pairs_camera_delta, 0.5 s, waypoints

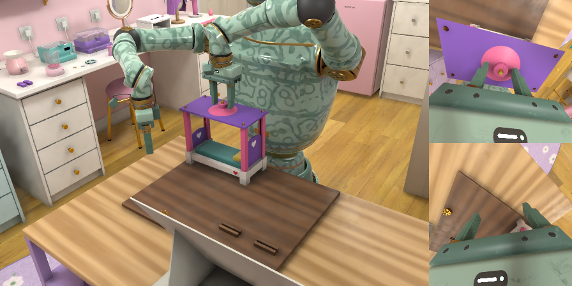R -202 -3 1239, 5 87 49, -21 -47 86, 92. L 25 -124 1232, 4 86 50, -79 -27 54, 50. Base. Camera 1501, -5 -87 -49

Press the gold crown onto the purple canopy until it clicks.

R: position x=+0 y=+0 z=+0 | L: position x=-35 y=-48 z=-41 rotation rx=-0.2 ry=+0.0 rz=+0.0 | base forward=+0 left=+0 turn_left=+0.0
